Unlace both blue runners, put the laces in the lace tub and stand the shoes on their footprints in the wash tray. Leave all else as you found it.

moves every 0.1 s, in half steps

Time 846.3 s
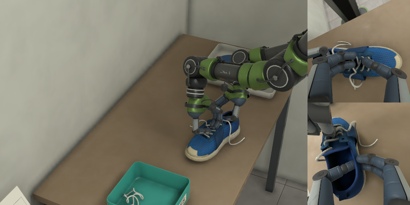C537 R557795615442574467452501588000t500489627i512504628m488510632e651708628 L550787592548587490429532437011t500515629i512487630m488486630e593701552

L522510514
L519508513
L513506509
hold
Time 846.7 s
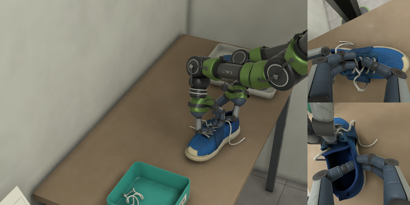C537 R557795615442574467452501588000t500489627i512504628m488510632e651708628 L552788594547588490429532437011t500515629i512487630m488488629e594701553

Lm500497502
hold
Lm500497502
L504502498m500497502
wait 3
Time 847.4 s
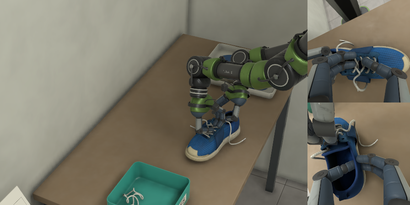C537 R557795615442574467452501588000t500489627i512504628m488510632e652708628 L552789594547588491429532437011t500515629i512487630m488486631e594701553

L504504498t500496501i500505500m500504501
Lm500505500
Lt500501500i500505500m500505500
L504506500i500505500m500506499
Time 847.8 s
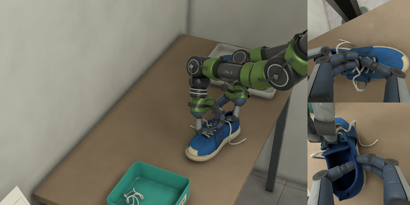C537 R557795615442574467452501588000t500489627i512504628m488510632e652708628 L552789594547588491429531437006t500513630i512491631m488489631e594701553

Li500505500m500506499
L502504499i500505500
L501504497i500505500m500505500
Lt500501501i500505500m500500499
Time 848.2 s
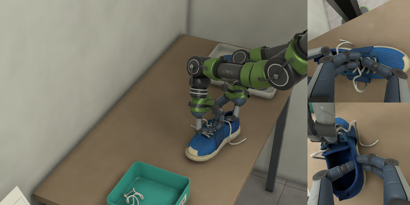C537 R557795615442574467452501588000t500489627i512504628m488510632e651708628 L552789594547588490429532437004t500515628i512496631m488492631e594701554

Lt500497499i500502498m500503498
L500502496m500504498
hold
hold
L501500497
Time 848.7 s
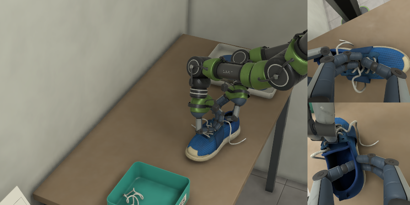C537 R557795615442574467452501588000t500489627i512504628m488510632e652708628 L552789594547588491429532437001t500513628i512498629m488493631e594701553

L498498496
L498496495t500498499i500501500m500504498
L495494494m500505498
L495494494t500497499i500502499
L495492494i500502499m500506497
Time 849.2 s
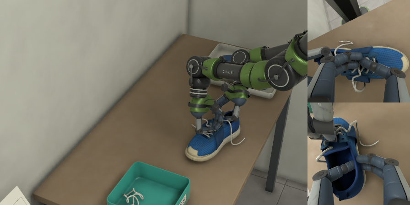C537 R557795615442574467452501588000t500489627i512504628m488510632e652708628 L552788594548587490429532437000t500511627i512499629m488493631e594701553

L495492494t500497499i500503499m500507496
L494490492t500497499i500503499
L495492494t500497499i500503499m500507496
Lt500496499i500504499m500508496
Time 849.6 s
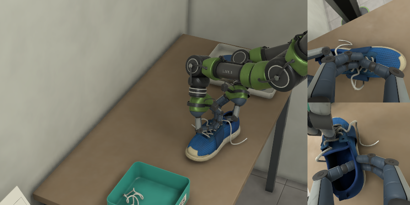C537 R557795615442574467452501588000t500489627i512504628m488510632e652708628 L551787593548587491429532437000t500509626i512500628m488495631e594701552

Lt500496498i500504498m500508496
Lt500495498i500505498m500508496
Lt500495497i500506497m500507496
Lt500494497m500508495
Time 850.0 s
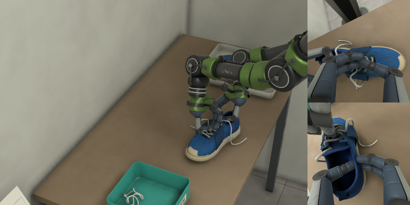C537 R557795615442574467452501588000t500489627i512504628m488510632e652708628 L551787593548587491429532437000t500507626i512501629m488498630e594701552

R501498497500500500500 L501500497i500507497
Lt500494496i500507496m500508495
Lt500493496m500508495
R502498499 Li500507495m500508494
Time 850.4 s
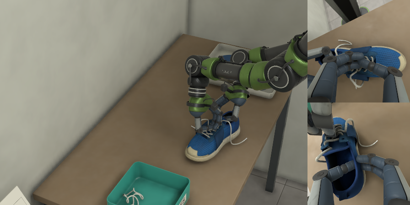C537 R557795615442575467452502588000t500489628i512504628m488510632e652708628 L551787593548587491429532437000t500506626i512502629m488500630e594701552

Lt500492495i500508495m500508494
Rt500514491i500491494m500483488 L502498499t500492495m500509494
R503502501501500502500 L501496497t500492495
R504508500503500503500 L498494496t500491494i500509494m500510493
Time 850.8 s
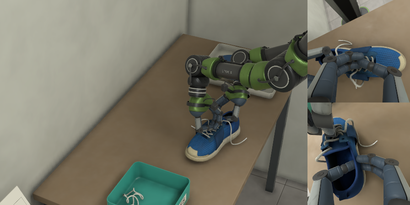C537 R557794615442574467452501588000t500489628i512504628m488510632e652708628 L551787593548587491429532437000t500505626i512502629m488500630e594701552

R504510500 L498492495
L497490493t500491494m500510493
L496488491t500490494i500510494m500511493
L494486492t500490493i500510493m500511492
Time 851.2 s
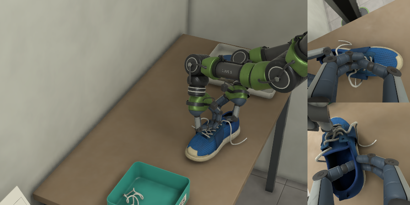C537 R557795615442575467452501588000t500489628i512504628m488510632e652708628 L550785592548587491429532437000t500505626i512502629m488502629e594702552

R506510499 L496490495m500510493
Lt500490493i500510493
Lt500497499i500500498m500501498
Lt500499500i500498499m500498499
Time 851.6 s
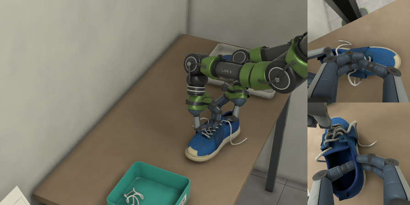C537 R557795615442575467452501588000t500489628i512504628m488510632e652708628 L550784592548587491429532437000t500505626i512501629m488501630e594702551

Lt500502501i500496500m500497500
Lt500502501m500498499
Lt500504502i500497501m500498500
hold
L499498498
L496502495t500504502i500496501m500496501
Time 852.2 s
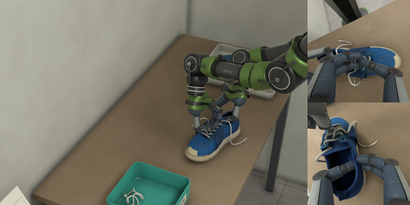C537 R557795615442575467452501588000t500489628i512504628m488510632e652708628 L550784592548587491429532437000t500508627i512497630m488497630e594702551

L490504493t500506501i500492501m500492501
L490508492t500507501i500490501m500489501
L490508492t500505501
L497510497t500502501m500495500
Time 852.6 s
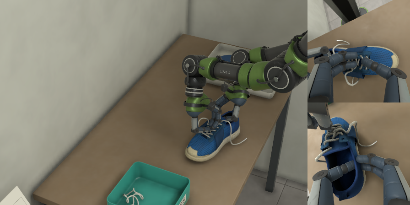C537 R557795615442575467452501588000t500489628i512504628m488510632e652708628 L548786591548587491429532437010t500515629i512488631m488488631e593701552

L503510503i500498500
L511510510
L516508515
L518508516
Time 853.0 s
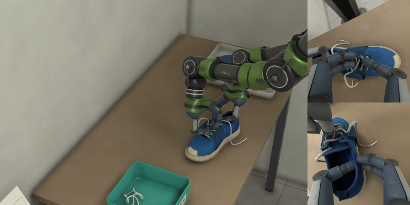C537 R557795615442575467452501588000t500489628i512504628m488510632e652708628 L549787592548587490429532437012t500515630i512486631m488486631e593701553

L519508513
L519508513
L518506510
L512504508
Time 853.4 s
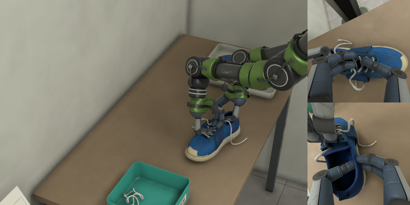C537 R557795615442575467452501588000t500489628i512504628m488510632e652708628 L552788594548587490429532437011t500515630i512486631m488488629e594701553

hold
Lm500496502
Lm500496503
Lm500495503
Lm500494503
L505500502
L506498504m500493504
L509496505
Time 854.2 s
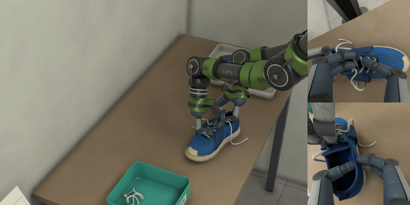C537 R557795615442575467452501588000t500489628i512504628m488510632e652708628 L552788594547588491429532437011t500515629i512486631m488488629e594701554

L509496505m500493504
L509498505
L508500503m500494503
hold
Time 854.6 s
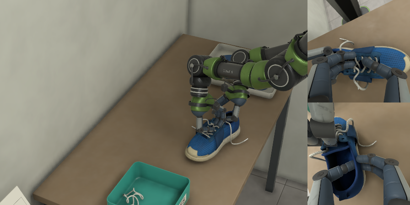C537 R557795615442575467452501588000t500489628i512504628m488510632e652708628 L553788595547588491429532437013t500515630i512486631m488485631e594701553

L507502501
hold
Lm500497502
hold
Lm500497501
Li500505500m500504500
Lm500506500
Li500505500m500506500
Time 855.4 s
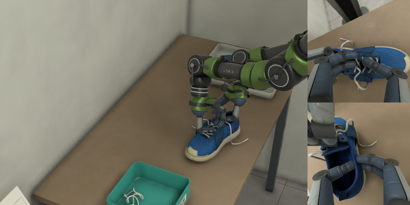C537 R557795615442575467452501588000t500489628i512504628m488510632e652708628 L553788595547588491429532437011t500516630i512489631m488487631e594701553

Li500506499m500506499
L504502500i500506500m500506499
Lm500506499
Li500505500m500506500
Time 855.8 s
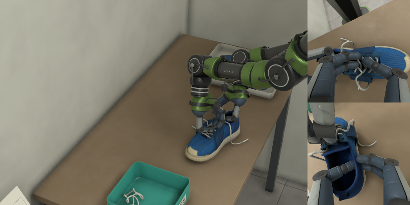C537 R557795615442575467452501588000t500489628i512504628m488510632e652708628 L553788595547588491429532437004t500516630i512495631m488494631e594701554

Li500505500m500505500
Lm500505500
Lt500495498i500502498m500503498
Li500502498
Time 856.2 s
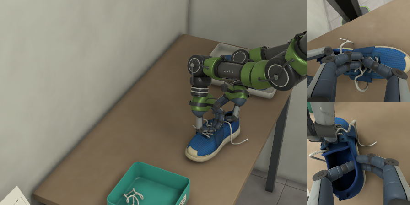C537 R557795615442575467452501588000t500489628i512504628m488510632e652708628 L553788595547588490429531437000t500516630i512500630m488498631e594701554

Lm500502498
Lt500495498
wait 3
L504500500
hold
hold
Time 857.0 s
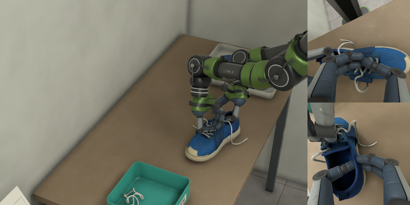C537 R557795615442575467452501588000t500489628i512504628m488510632e652708628 L553788595547588491429532437000t500513628i512501629m488498630e594701553

Lt500497499i500501500m500502499
Lt500496499
Lt500496498i500502499m500503498
Lt500495498
Lt500495497i500502499m500504498
Lt500494497i500502499
Li500503499m500505498
Lt500493496i500503498m500505497
Li500503498
Lt500492496i500503498m500506497
L502498499
Lt500492495i500504498m500506496
L499498498t500491495m500507496
Lt500491494i500505497m500508495
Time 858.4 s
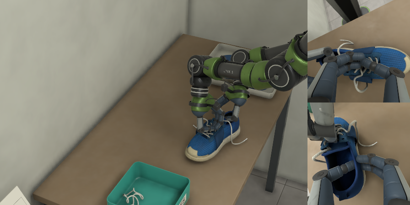C537 R557795615442575467452501588000t500489628i512504628m488510632e652708628 L553788595548587491429532437000t500511628i512503628m488499630e594701553

L499498498t500490494
L499496498
L498496496i500505496m500509494
L498494496t500490493i500506496
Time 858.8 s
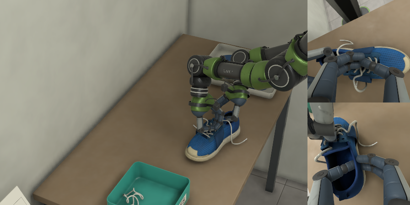C537 R557795615442575467452501588000t500489628i512504628m488510632e652708628 L553788595548587491429532437000t500510628i512504628m488499630e594701553

L498494496t500489493m500510494
L497492497
L497492497t500489493i500507496m500511493
L496490495t500488492i500507495
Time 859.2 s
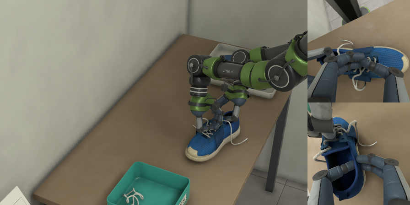C537 R557795615442575467452501588000t500489628i512504628m488510632e652708628 L552787594548587491429532437000t500509627i512504628m488499631e594701553

L496490495m500512492
L496490495t500489492
L498490495t500489492i500508494m500511492
L495488494t500489492
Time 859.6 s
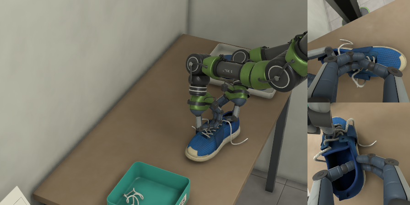C537 R557795615442575467452501588000t500489628i512504628m488510632e652708628 L551786594548587490429532437000t500506626i512503628m488503629e594701552

Li500509494
hold
hold
Lt500491494i500503496m500504495
hold
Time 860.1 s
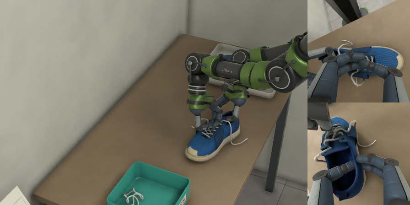C537 R557795615442575467452501588000t500489628i512504628m488510632e652708628 L551785593548587491429532437000t500506626i512503628m488503629e594702552

Lt500492495i500502497m500503496
Lt500495497i500502498m500502497
Lt500498498i500500499m500501498
L496500495t500501500i500497501m500497500
L491502491t500506502i500490502m500491501
L488504488t500509503i500487503m500487502
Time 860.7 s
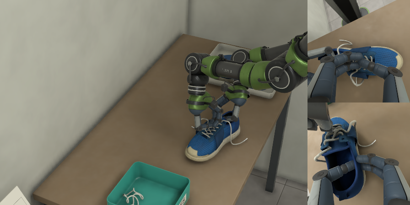C537 R557795615442575467452501588000t500489628i512504628m488510632e652708628 L550785593548587491429532437000t500507626i512498628m488498629e594702552

L486504489t500508503m500489502
L490506493
L497506497t500501501m500498501
L506508504t500500501
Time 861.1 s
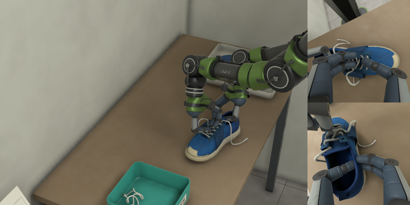C537 R557795615442575467452501588000t500489628i512504628m488510632e652708628 L548786591548587491429532437010t500514629i512487631m488487631e593701552

L513508509i500501500
L519506513i500501500
L520504515t500499500
L521502512
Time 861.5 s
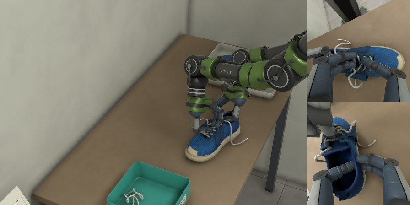C537 R557795615442575467452501588000t500489628i512504628m488510632e652708628 L551787593548587490429532437010t500514629i512488630m488487631e594701553

L518502511
L515504509
L512506508
L509506505
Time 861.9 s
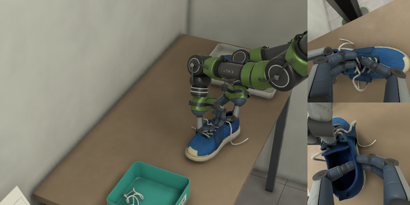C537 R557795615442575467452501588000t500489628i512504628m488510632e652708628 L553788595547588490429532437009t500514629i512488630m488488631e594701553

Lm500500499
hold
Lt500499501
hold
Lt500501501i500501500
L502498499t500498499i500502499m500502500
L498486496499502498500t500493496i500506497m500505498
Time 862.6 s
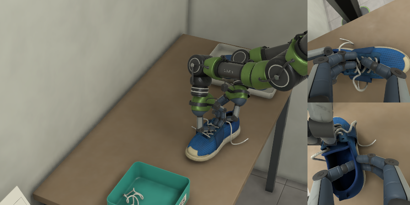C537 R557795615442575467452501588000t500489628i512504628m488510632e652708628 L553788595547588490429531437009t500514629i512488630m488488630e595701553

L490482493494502496500t500488492i500509495m500509495
L482482489489506490500t500489493i500509496m500508496
L477490488485506487500t500504504i500497502m500497502
L477500488484508483500
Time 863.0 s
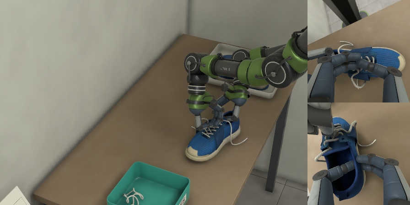C537 R557795615442575467452501588000t500489628i512504628m488510632e652708628 L551785594551585485429532437000t500505624i512495627m488495627e591699556

L487506495485506487500t500507506
L499510503i500497502
L510510508
L517508512
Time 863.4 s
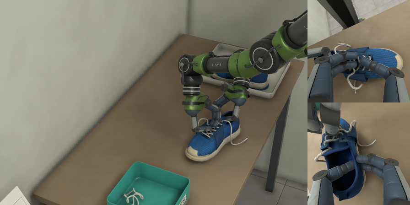C537 R557795615442575467452501588000t500489628i512504628m488510632e652708628 L550787593555581479429532437005t500511629i512490630m488490630e584692563

L520504511
L520502511
L519502507503500503500m500499501
L517502503509498505500m500498502
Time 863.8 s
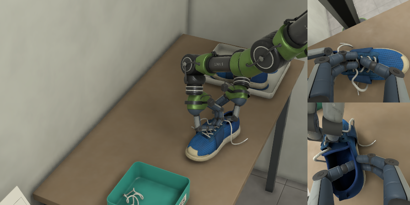C537 R557795615442575467452501588000t500489628i512504628m488510632e652708628 L552787595555581479429532437004t500511630i512489631m488492629e585693564

L515504500515494509500m500496503
L513504499521492512500m500495504
L513506499519492513500m500494504
Lm500494504
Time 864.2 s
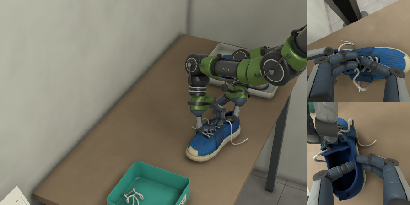C537 R557795615442575467452501588000t500489628i512504628m488510632e652708628 L553787595551585487429533437005t500512629i512489631m488492630e592700555

L509504500m500494503
hold
Lt500498500
R501510497
hold
Lt500500501i500505500m500505500
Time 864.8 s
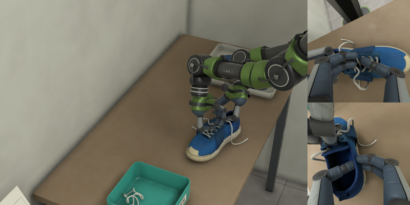C537 R558795615442575467451501587000t500489628i512504628m488510632e652708628 L553788595548587491429533437007t500512629i512490631m488488632e594701553

Lm500506499
L506504499i500505500m500506499
Li500505500m500506499
Li500505500m500505500
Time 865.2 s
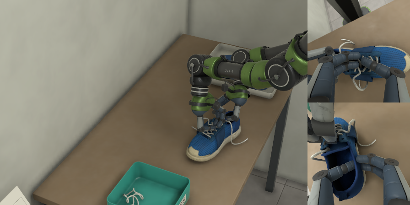C537 R558795615442575467451501587000t500489628i512504628m488510632e652708628 L553787595548587491429533437001t500513629i512495631m488495631e594701554

Li500505500m500505500
Lt500499500i500501500m500501500
Lt500492496i500505497m500505497
Lt500486491i500509493m500509493
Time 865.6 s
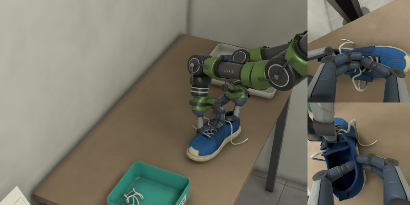C537 R558795615442575467451501587000t500489628i512504628m488510632e652708628 L553788595548587491429533437000t500511628i512500630m488498630e594701553

Lt500483488i500512491m500512491
Lm500510493
Rt500515490m500484490 Lt500488492i500509495
Li500508495m500510494
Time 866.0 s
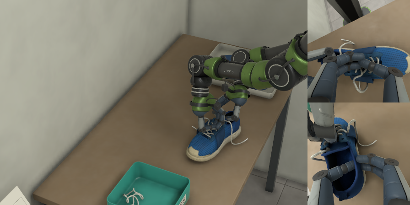C537 R558795615442575467451501587000t500489628i512504628m488510632e652708628 L554788595549587491429533437000t500507626i512503627m488500628e594701553

L501502497
Lt500487492
hold
L503500497
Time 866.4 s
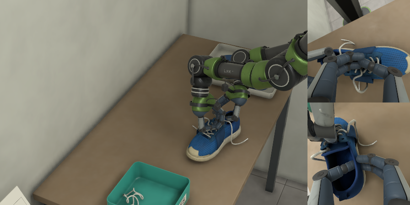C537 R558795615442575467451501587000t500489628i512504628m488510632e652708628 L554788595549587491429533437000t500507627i512503628m488499629e594701553

Lm500511493
Li500508494
L501500497
hold
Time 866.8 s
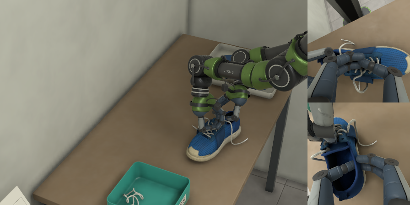C537 R558795615442575467451501587000t500489628i512504628m488510632e652708628 L554788595549587491429533437000t500507627i512503628m488499629e595701553

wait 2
L501498497
hold
L498498496
L498498496
L498496496
L498496496t500487491i500509494
